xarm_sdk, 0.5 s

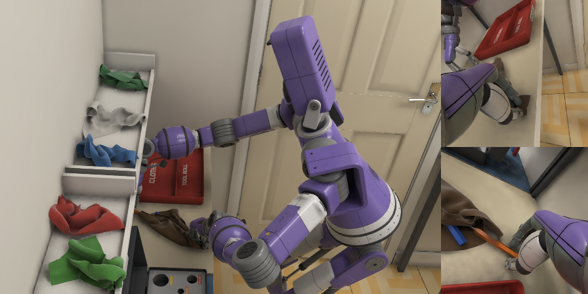R 645 -86 16, 0 0 -100, 43 91 0, 22, tips 15 28 124, 21 65 126, 4 65 125, -13 66 122. L 392 61 15, 1 -1 -100, -53 85 -1, 5, tips 15 -34 124, 21 -53 124, 4 -55 124, -13 -51 122. Base. Camera 472 1266 1305, -7 -80 -59, -100 1 9
right.set_servo_cartesian([645.0, -86.2, 16.1, 180.0, 0.1, 154.8])
right.set_gripper_position(195)
right.move_thumb(15.1, 28.4, 123.9)
right.move_index(20.9, 65.4, 125.5)
right.move_middle(3.8, 65.4, 125.4)
right.move_ring(-12.9, 66.1, 121.9)
left.set_servo_cartesian([392.3, 61.5, 14.6, -179.4, 0.0, -147.9])
left.set_gripper_position(47)
left.move_thumb(14.6, -33.8, 123.9)
left.move_index(21.1, -53.2, 124.4)
left.move_middle(4.0, -55.0, 124.2)
left.move_ring(-12.7, -50.7, 121.7)
base.move(0.0, 0.0, 0.0)

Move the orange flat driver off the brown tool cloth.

right.set_servo_cartesian([645.3, -86.2, 15.0, 180.0, 0.1, 154.8])
right.set_gripper_position(91)
right.move_thumb(15.2, 34.8, 124.4)
right.move_index(21.0, 56.9, 125.7)
right.move_middle(3.8, 58.3, 125.5)
right.move_ring(-12.9, 57.5, 122.0)
left.set_servo_cartesian([391.5, 63.7, 5.7, -179.8, -0.1, -147.8])
left.set_gripper_position(56)
left.move_thumb(14.8, -34.4, 124.0)
left.move_index(20.4, -54.8, 124.8)
left.move_middle(3.7, -57.0, 124.9)
left.move_ring(-12.7, -50.8, 121.6)
base.move(0.0, 0.1, 0.0)
